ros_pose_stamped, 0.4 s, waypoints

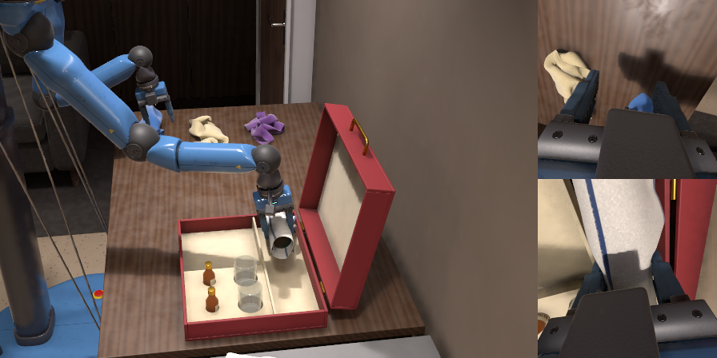R 662 -386 106, 17 1 -99, 99 2 17, 56. L 353 214 143, 20 0 -98, -98 1 -20, 70. Base. Camera 432 -1816 1172, 12 84 -53, 99 -13 1
right_pose: {position: {x: 0.6618, y: -0.3855, z: 0.1058}, orientation: {x: 0.698, y: 0.711, z: 0.062, w: 0.057}}
right_gripper: {position: 0.0561}
left_pose: {position: {x: 0.3529, y: 0.2135, z: 0.1429}, orientation: {x: -0.699, y: 0.708, z: -0.071, w: 0.072}}
left_gripper: {position: 0.0701}
base: {forward: 0.0000, left: 0.0000, turn_left: 0.000}

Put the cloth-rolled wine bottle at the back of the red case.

right_pose: {position: {x: 0.6752, y: -0.4216, z: 0.1058}, orientation: {x: 0.699, y: 0.711, z: 0.062, w: 0.058}}
right_gripper: {position: 0.0463}
left_pose: {position: {x: 0.3527, y: 0.2127, z: 0.1420}, orientation: {x: -0.699, y: 0.708, z: -0.071, w: 0.072}}
left_gripper: {position: 0.0697}
base: {forward: 0.0001, left: -0.0007, turn_left: 0.000}
